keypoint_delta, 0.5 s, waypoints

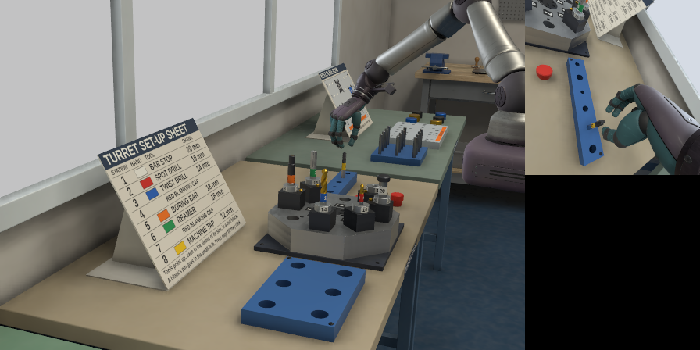R 261 448 1947, 0 100 0, -87 0 -49, 26, tips 15 26 124, 24 67 125, 6 67 125, -10 40 66, -22 39 59. Base. Camera 590, 1 27 96, 100 -2 0

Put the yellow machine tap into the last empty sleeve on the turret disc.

R500535498496500499504500503t500500500i500500500m500500500r500500500l500500499
